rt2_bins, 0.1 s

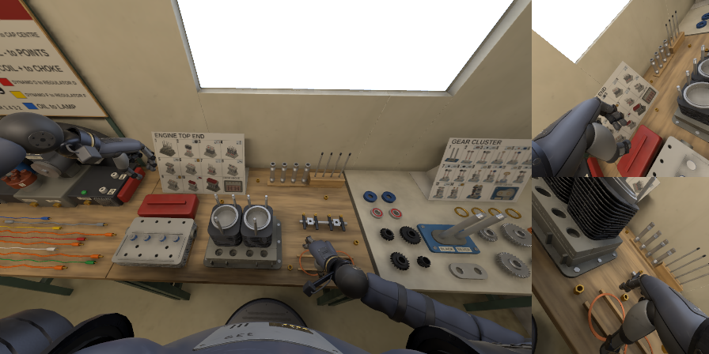R 324 -164 54, 5 -5 -100, 94 34 2, 96, tips 15 -12 123, 23 102 125, 7 106 126, -10 40 66, -21 39 59. L 469 372 353, 0 0 -100, -91 42 0, 24, tips 15 -27 124, 24 -67 125, 6 -67 125, -10 -40 66, -22 -39 59. Base. Head 2 49. Camera 128 3 739, 65 2 -76, 3 -100 0

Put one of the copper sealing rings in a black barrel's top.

0 128 128 122 128 128 128 0 128 128 128 128 128 128 128 128 128 128 128 128 128 128 128 128 128 128 128 128 128 190 128 128 128 128 128 128 128 128 128 128 128 128 128 128 128 128 128 128 128 128
